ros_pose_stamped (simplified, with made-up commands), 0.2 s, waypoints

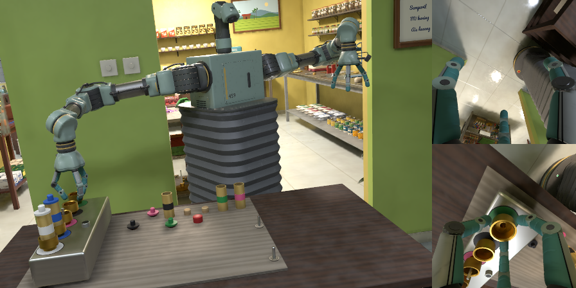R 64 -705 130, 0 1 -100, 46 89 1, 51, tips 0 -34 146, 29 17 146, -29 17 147. L 304 439 338, 0 0 -100, 53 -85 0, 142, tips 0 82 147, 71 -41 147, -71 -41 147. Base. Camera 1388 -1049 561, -80 56 -23, 59 80 -10
right_pose: {position: {x: 0.0637, y: -0.7049, z: 0.1299}, orientation: {x: -0.235, y: -0.972, z: -0.003, w: 0.000}}
right_gripper: {position: 0.0513}
right_thumb: {thumb_x: 0.0000, thumb_y: -0.0337, thumb_z: 0.1462}
right_index: {index_x: 0.0288, index_y: 0.0169, index_z: 0.1463}
right_middle: {middle_x: -0.0292, middle_y: 0.0171, middle_z: 0.1465}
left_pose: {position: {x: 0.3042, y: 0.4388, z: 0.3381}, orientation: {x: 0.961, y: 0.277, z: 0.000, w: 0.000}}
left_gripper: {position: 0.1421}
left_thumb: {thumb_x: 0.0000, thumb_y: 0.0820, thumb_z: 0.1466}
left_index: {index_x: 0.0711, index_y: -0.0410, index_z: 0.1465}
left_middle: {middle_x: -0.0711, middle_y: -0.0410, middle_z: 0.1465}
base: {forward: 0.0000, left: 0.0000, turn_left: 0.000}

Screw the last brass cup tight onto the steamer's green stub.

right_pose: {position: {x: 0.0636, y: -0.7044, z: 0.1298}, orientation: {x: 0.051, y: -0.999, z: -0.003, w: 0.002}}
right_gripper: {position: 0.0515}
right_thumb: {thumb_x: 0.0000, thumb_y: -0.0338, thumb_z: 0.1462}
right_index: {index_x: 0.0290, index_y: 0.0169, index_z: 0.1463}
right_middle: {middle_x: -0.0294, middle_y: 0.0171, middle_z: 0.1465}
left_pose: {position: {x: 0.3042, y: 0.4388, z: 0.3378}, orientation: {x: 0.961, y: 0.277, z: 0.000, w: 0.000}}
base: {forward: -0.0001, left: 0.0000, turn_left: 0.000}
